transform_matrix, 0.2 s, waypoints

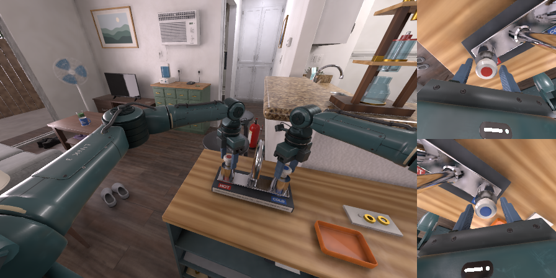R 566 -107 129, 0 1 -100, 71 -71 0, 60. L 564 96 129, 0 -1 -100, -71 -71 1, 60. Base. Camera 115 28 494, 81 27 -51, 32 -95 0
right matrix: 0.708 0.706 0.001 0.566 0.706 -0.708 0.007 -0.107 0.006 -0.004 -1.000 0.129; gripper: 0.060
left matrix: 0.707 -0.707 -0.003 0.564 -0.707 -0.707 -0.007 0.096 0.003 0.007 -1.000 0.129; gripper: 0.060
base: 0.000 0.000 0.000

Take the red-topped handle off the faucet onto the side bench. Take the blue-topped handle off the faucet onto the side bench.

right matrix: 0.708 0.706 0.001 0.566 0.706 -0.708 0.007 -0.107 0.006 -0.004 -1.000 0.128; gripper: 0.020
left matrix: 0.711 -0.703 -0.009 0.564 -0.703 -0.711 -0.002 0.096 -0.005 0.008 -1.000 0.130; gripper: 0.020
